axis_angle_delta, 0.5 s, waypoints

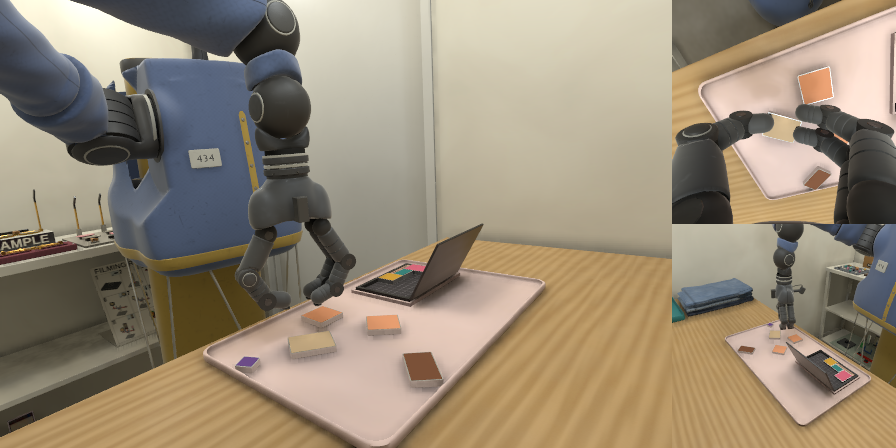R 586 -80 56, -1 1 -100, 16 99 1, 24, tips 0 -24 159, 15 23 160, -15 23 160. Camera 1055 -328 260, -81 55 -18, 57 82 -7

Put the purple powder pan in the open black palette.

position: 2.5 -7.8 -1.0; rotation: -0.02 0.00 -1.00 34.4; gripper: 2.3; thumb: 0.0 0.0 0.0; index: 0.0 0.0 0.0; middle: 0.0 0.0 0.1
